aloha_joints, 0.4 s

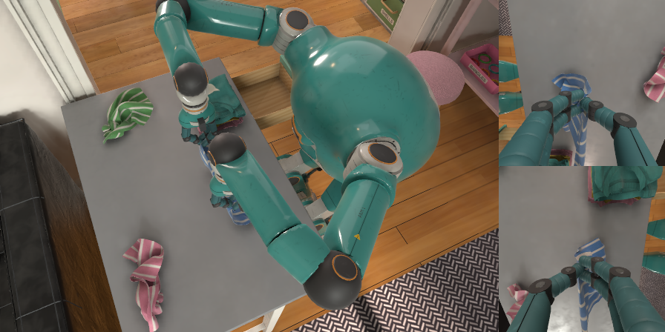R joints 129 53 -67 112 -74 98 86, 431 -45 869, -1 0 -100, -100 -7 1, 0, tips 0 -5 145, 12 4 147, -12 2 146. L joints 140 76 -83 125 -67 89 83, 412 154 868, -1 1 -100, 100 8 -1, 0, tips 0 6 145, 12 -5 147, -12 -5 146. Torso joints 277. Base. Camera 516 537 1740, -18 -46 -87, -94 33 2
[2.438, 1.332, -1.443, 2.183, -1.163, 1.553, 1.455, 0.00, 0.000, 0.006, 0.145, 0.012, -0.005, 0.147, -0.012, -0.005, 0.146, 2.256, 0.923, -1.165, 1.957, -1.286, 1.719, 1.503, 0.00, 0.000, -0.005, 0.145, 0.012, 0.004, 0.147, -0.012, 0.002, 0.146, 0.277, 0.000, 0.000, 0.000]

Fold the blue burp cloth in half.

[2.380, 1.285, -1.506, 2.044, -1.253, 1.511, 1.339, 0.00, 0.000, -0.017, 0.131, 0.012, 0.015, 0.136, -0.012, 0.014, 0.136, 2.216, 0.888, -1.223, 1.811, -1.380, 1.686, 1.364, 0.00, 0.000, 0.020, 0.129, 0.012, -0.018, 0.135, -0.012, -0.016, 0.135, 0.276, 0.000, 0.000, 0.000]
